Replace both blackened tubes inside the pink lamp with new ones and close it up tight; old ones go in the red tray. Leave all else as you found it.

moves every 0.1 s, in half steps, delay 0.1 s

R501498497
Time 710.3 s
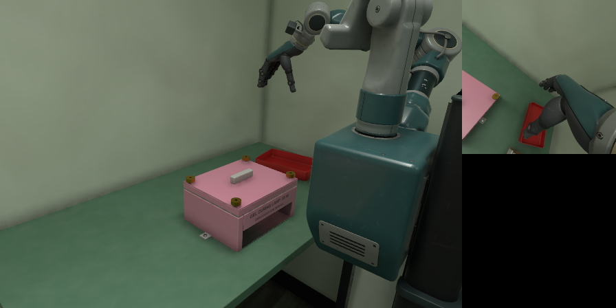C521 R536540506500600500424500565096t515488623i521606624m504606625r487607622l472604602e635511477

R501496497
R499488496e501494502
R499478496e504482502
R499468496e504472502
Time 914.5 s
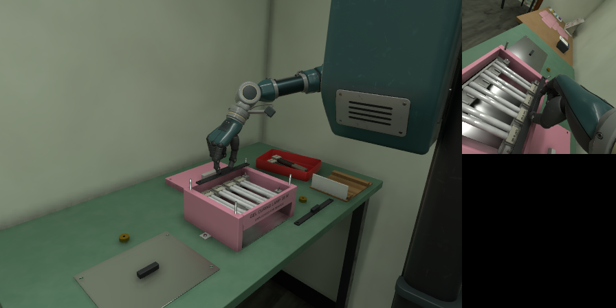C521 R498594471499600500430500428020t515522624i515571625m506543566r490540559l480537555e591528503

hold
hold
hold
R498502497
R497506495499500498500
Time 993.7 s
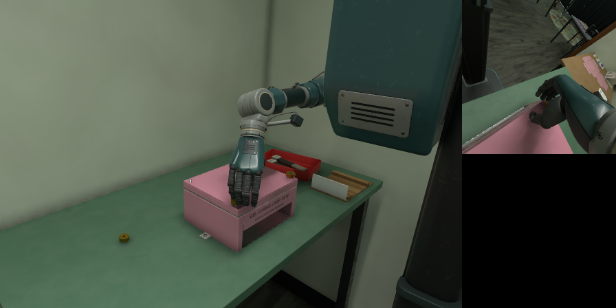C521 R512593427500600505482505402037t515521624i521573625m504574625r489581622l472575610e576540498

R411502504m500499500r499491499
R468500471r500497500
R535498440i499495500
R581498470
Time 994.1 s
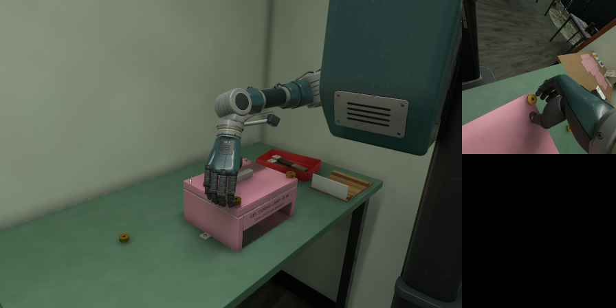C521 R505593422501600506482506402037t515521624i521573625m504573625r488573622l472575610e568542495

R582500522r500501500
R523500542t500501500
R453500534
R410500517
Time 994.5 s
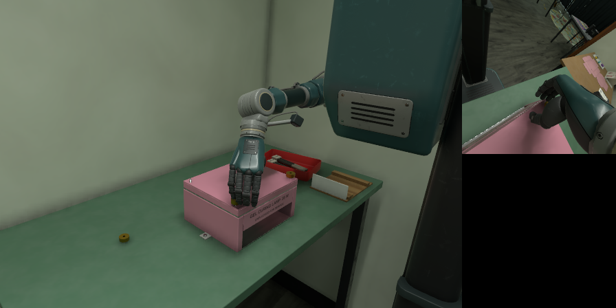C521 R512593427500600505482505402037t515521624i521572625m504573626r489582622l472575610e576540497

R411502504r499491499e435496486
R467500469m499492498
R535498440m500498499
R581498470
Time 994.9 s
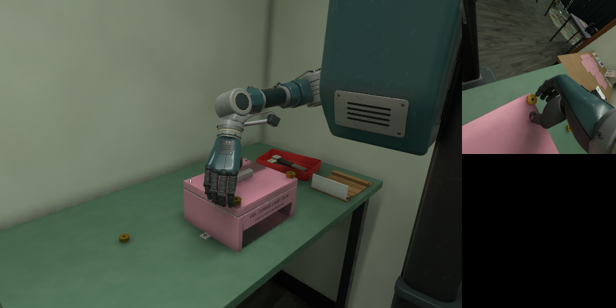C521 R505593422501600506482506402037t515521624i521573626m504572625r488573621l472575610e568541495

R581498523m500501500
R522500543
R455502533r500501500
R412502516r499498500
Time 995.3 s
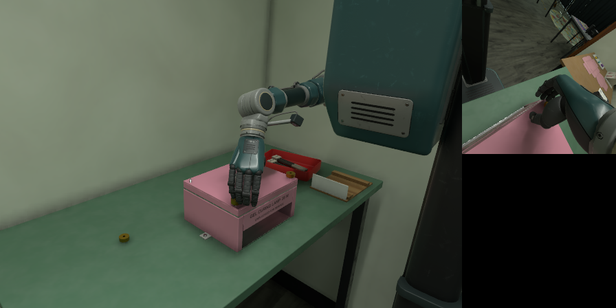C521 R512593427500600505482505402037t515521624i521572626m504573625r489580622l472575610e576539498

R411504504r499492500
R465502470m499492499r499496500
R533498442m500498500r500499500e494506494
R579498471
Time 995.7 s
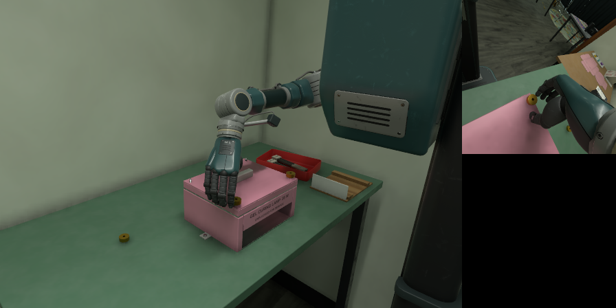C521 R505593422501600506482506402037t515521624i521573626m504572625r487573622l472575610e568541495

R581498523r500501500
R522500540
R455500533
R413502518
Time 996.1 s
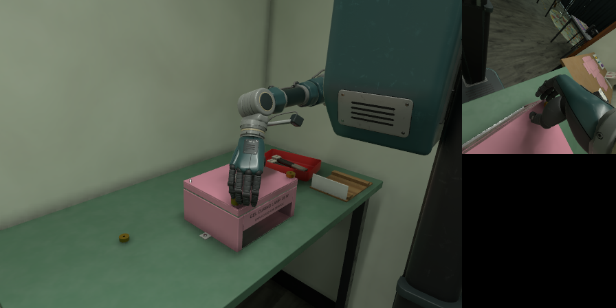C521 R512593427500600505482505402037t515521624i521572626m504573625r489581622l472575610e576539498

R411504504r499492499
R465500470m499492499
R533498442m499498500
R578498469e545498513
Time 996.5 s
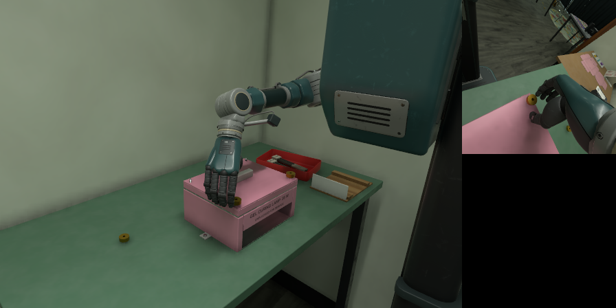C521 R505593422501600506482506402037t515521624i521573626m504572625r488573621l472575610e568541495

R582498522e576480526
R522500543
R453502534
R410502517r499499500
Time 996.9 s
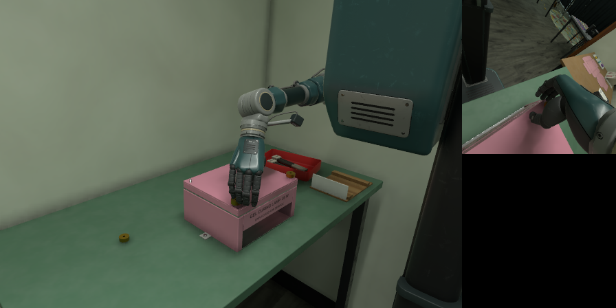C521 R512592427500600505482505402037t515521624i521572626m504574626r489578621l472575610e576538498

R411506504r499495500
R467504469i500499500m499492498r499498500
R533500442i500495499m500498499r500499500
R579498471
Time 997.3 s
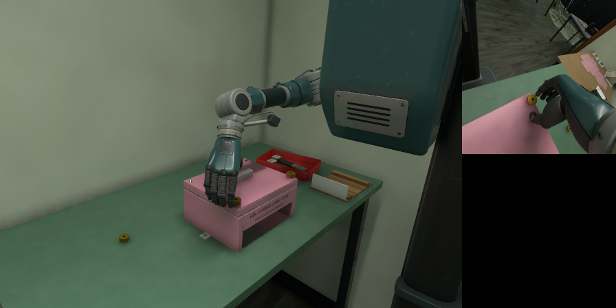C521 R505593422501600506482506402037t515521624i521573626m504572625r487573621l472575610e568540495

R582498522
R523500542i500501500
R452500532r500501500
R410502517e438494491
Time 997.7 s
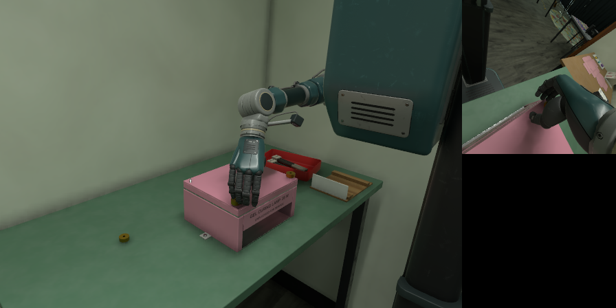C521 R512592427500600505482505402037t515521624i521573625m504573625r489578622l472575610e576539498

R410506505r499494500
R450504476m499492499r500498500
R499498452i499494500m500498500
R529500468497500502500i500498500
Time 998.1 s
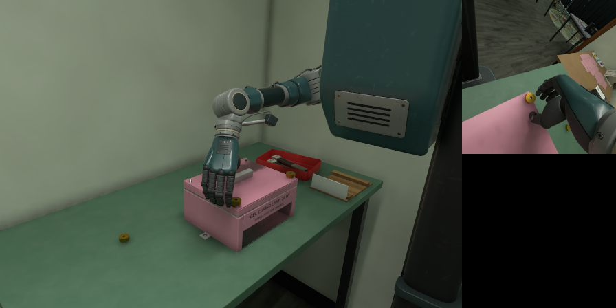C521 R501593424501600505482505402037t515521624i521574625m504572625r488573621l472575610e566539495

R529502504492500503500m500501500
R517504515i500501500
R503502505497500499500i500501500
Rr500501500
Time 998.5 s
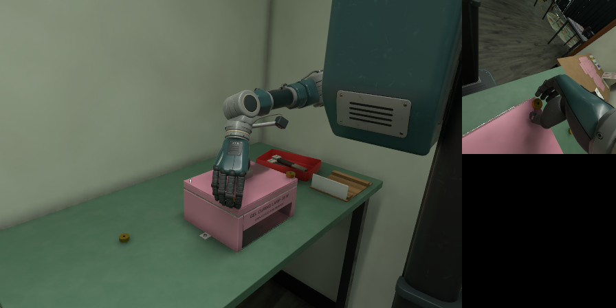C521 R506594424500600502482502402037t515521624i521573625m504573625r488573621l472575610e571540496

hold
hold
hold
R495498513504486499500
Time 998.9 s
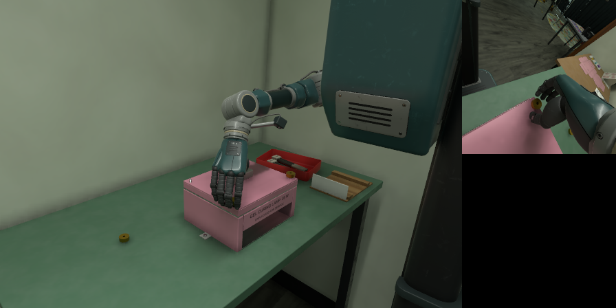C521 R506594424500600502482501402037t515521624i521573625m504573625r488574621l472575610e571540496

R485496524509472499500
R468496514507466500500
R465498495504468499500
R508500466502480499500i499493499
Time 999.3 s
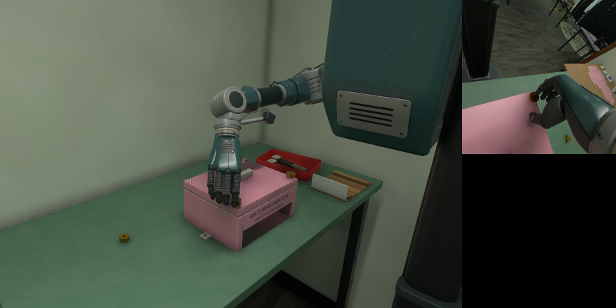C521 R500593427499600506504506400039t515521624i521576626m504573625r488574621l472575610e562538494

R560500450e514502503
R585500494i500499500
R571498544500498500500
R508500548500484500500
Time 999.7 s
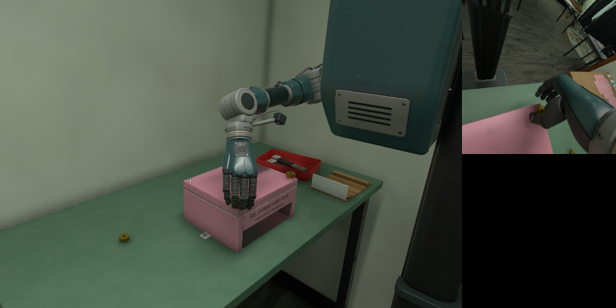C521 R514593426499600506508506401037t515521624i521572625m504573625r488574621l472575610e572537498

R441502520500472500500
R407502488502466499500
R417504469502468499500r499495500
R485500460502482499500m499492499
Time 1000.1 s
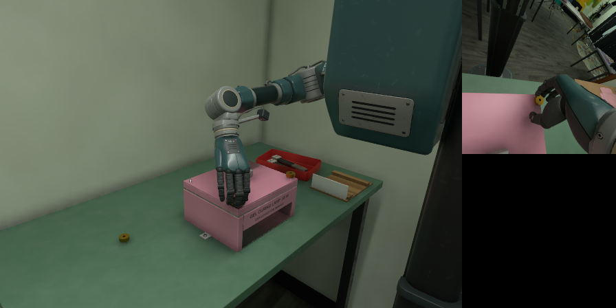C521 R501593425499600505531505405040t515521624i522577626m504575625r488574621l472575610e556537492

R560498467m500498500e522500512
R587498514501500502500e564490534
R557498560499498503500
R492500549500486500500
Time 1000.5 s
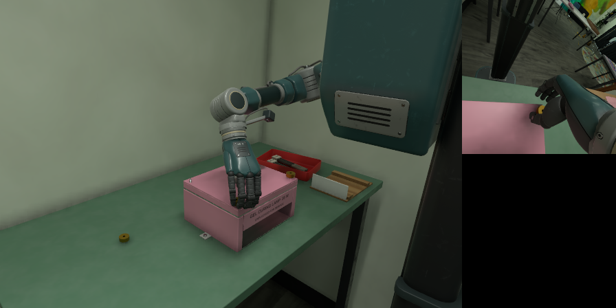C521 R514593428497600506534506406037t515521624i521573625m504572625r488573621l472575610e566536497

R434502506501472497500
R413500464502468499500
R427504448503472501500
R497502456503484501500m499492498
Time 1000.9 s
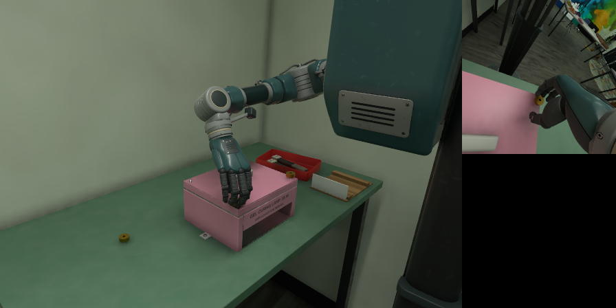C521 R501593424498600505553505415040t515521624i522578626m504575626r488573621l472575610e549536489

R564500481e532498519
R578498534m500499500
R542498573m500501500
R482500546
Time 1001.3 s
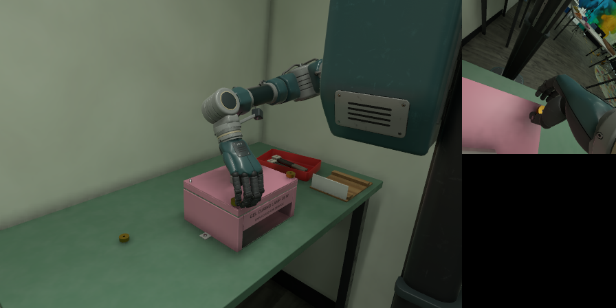C521 R513593430497600506555506417037t515521624i521573625m504572625r488573621l472575610e560535495

R438502491
R423500450
R435504443m500499500
R499504455501502502500m499491499r499498500e486504490
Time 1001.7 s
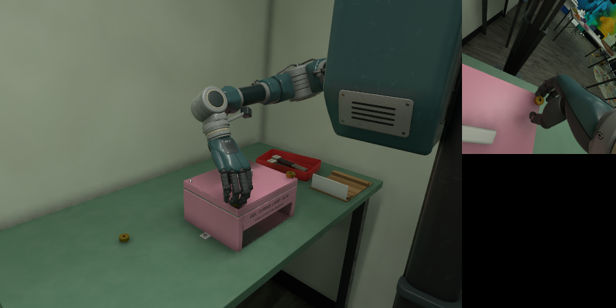C521 R501593424498600505555505417041t515521624i522578626m504575625r488573621l472575610e548536488

R564500481i498494499m500497500
R577498535r500501500
R544498572i499500500m500501500r500501500
R484500544i500501500
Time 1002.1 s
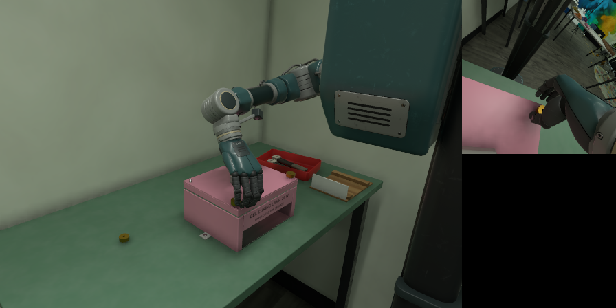C521 R512593430497600505555506417036t515521624i520572625m504572625r487573621l472575610e560535495

R440502490
R423500450r500499500
R436504444r499494500e434502463
R499504455m499491499
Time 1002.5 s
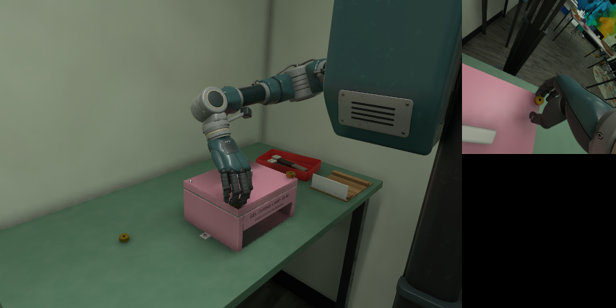C521 R503593426498600504556505417042t515521624i522578626m504577626r488574621l472575610e552536491

R566500480i499494500m500497500r500499500
R578498534i500498500m500499500r500501500
R542498573
R484500544
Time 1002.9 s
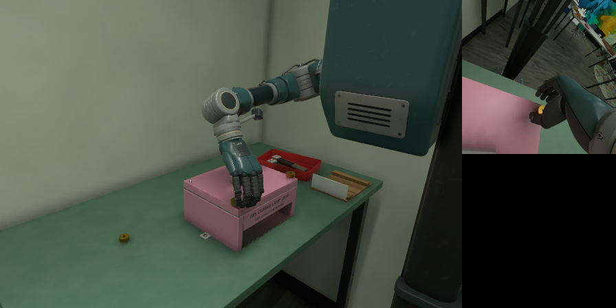C521 R512593430497600505555506417037t515521624i521572625m504572625r488573621l472575610e560535495

R440500490
R424500452e425502461
R436504444r499494500e435502461
R497504456r499498500e485504488
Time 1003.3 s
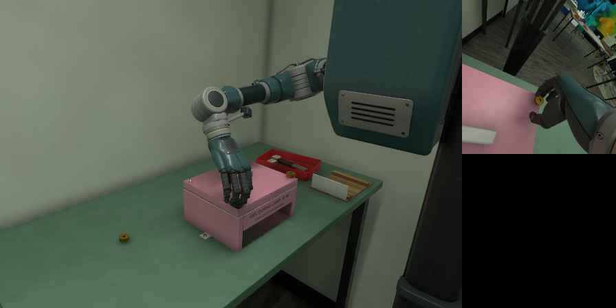C521 R501593425498600505556505417040t515521624i522578626m504575626r488574621l472575610e548535489

R563502479
R577498532
R544498572
R485500546
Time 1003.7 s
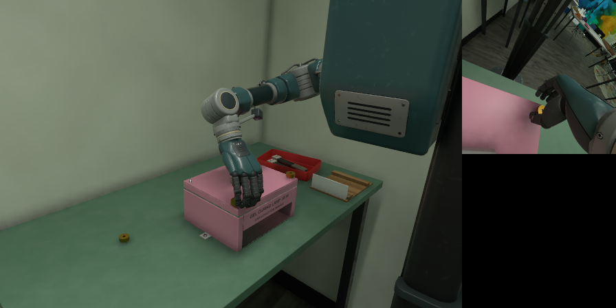C521 R512593428497600505555506417037t515521624i521573625m504573625r487573621l472575610e556535493

R441500491
R422500452r500499500
R429504442r499494500e433504461
R474504443r500497500e467502479
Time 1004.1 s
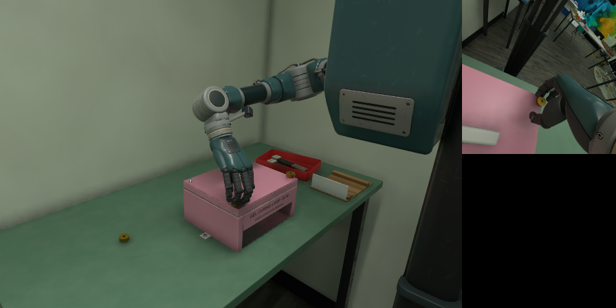C521 R502592425498600504556505417040t515521624i522576625m505575626r488574621l472575610e548535489

R529506461
R540504495497502499500
R518504524493500497500r500501500
R500504522493500497500
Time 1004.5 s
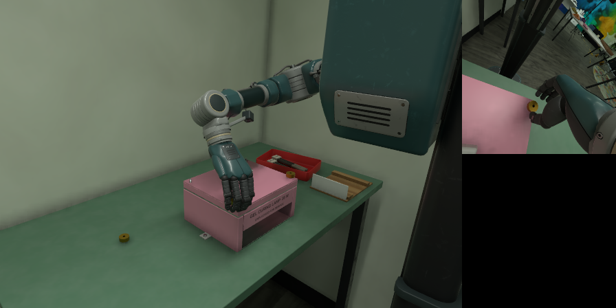C521 R506594423499600503555503417037t515521624i521573625m504573625r488573621l472575610e551536490

hold
R498500497
hold
Rt500502500i500498500m500497500r500498500l500498500
